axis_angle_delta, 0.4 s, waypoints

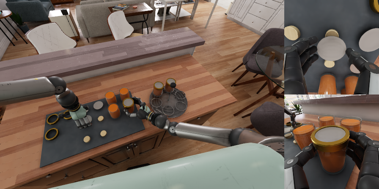R 533 -9 82, 70 70 -14, 71 -71 0, 63, tips 0 -41 144, 23 40 147, 0 40 146, -23 39 146. L 495 267 64, -1 0 -100, 99 17 -1, 63, tips 0 41 145, 23 -38 147, 0 -40 147, -23 -38 147. Base. Camera 128 -12 739, 58 -12 -80, -19 -98 0

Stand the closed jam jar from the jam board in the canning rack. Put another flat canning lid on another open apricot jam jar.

right position: -0.2 -5.9 2.9; rotation: 0.06 -0.08 -1.00 4.7; gripper: 4.8; thumb: 0.0 3.0 -0.8; index: 0.0 -1.8 -0.3; middle: 0.0 -1.8 -0.3; ring: 0.0 -1.8 -0.3
left position: 1.6 -9.2 6.3; rotation: 0.86 0.45 -0.23 0.2; gripper: 4.9; thumb: 0.0 -0.3 0.0; index: 0.0 0.0 0.0; middle: 0.0 0.3 0.0; ring: 0.0 0.0 -0.1
base: 0.0 0.0 0.0
